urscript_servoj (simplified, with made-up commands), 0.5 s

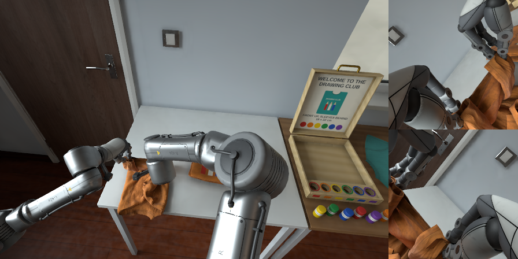R joints 114 39 -118 96 -134 39 -82, 716 -41 158, 30 1 -96, 91 29 29, 0, tips 17 42 135, 26 55 136, 10 57 138, -11 51 131. L joints 45 32 -38 114 21 -80 35, 704 102 162, 30 1 -95, -88 39 -27, 0, tips 17 -44 135, 27 -54 136, 8 -56 136, -11 -52 131. Torso joints 634. Base. Camera 196 -218 863, 72 7 -70, 13 -99 4
right: servoj([1.9851, 0.6777, -2.0564, 1.6773, -2.3435, 0.6770, -1.4368])
right: rq_move(255)
right: set_thumb([0.017, 0.042, 0.135])
right: set_index([0.026, 0.055, 0.136])
right: set_middle([0.010, 0.057, 0.138])
right: set_ring([-0.011, 0.051, 0.131])
left: servoj([0.7825, 0.5526, -0.6545, 1.9821, 0.3732, -1.3986, 0.6094])
left: rq_move(255)
left: set_thumb([0.017, -0.044, 0.135])
left: set_index([0.027, -0.054, 0.136])
left: set_middle([0.008, -0.056, 0.136])
left: set_ring([-0.011, -0.052, 0.131])
set_torso([0.634])
set_base([0.000, 0.000, 0.0000])

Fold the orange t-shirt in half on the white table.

right: servoj([1.8576, 0.6845, -1.9834, 1.9189, -2.7051, 0.9988, -1.1930])
right: set_thumb([0.022, 0.077, 0.119])
right: set_index([0.020, 0.035, 0.127])
right: set_middle([0.006, 0.042, 0.130])
right: set_ring([-0.011, 0.052, 0.131])
left: servoj([0.6014, 0.5421, -0.7356, 2.0988, 0.0950, -1.3096, 0.6545])
left: set_thumb([0.021, -0.075, 0.119])
left: set_index([0.020, -0.037, 0.128])
left: set_middle([0.006, -0.044, 0.130])
set_base([0.000, 0.000, 0.0002])
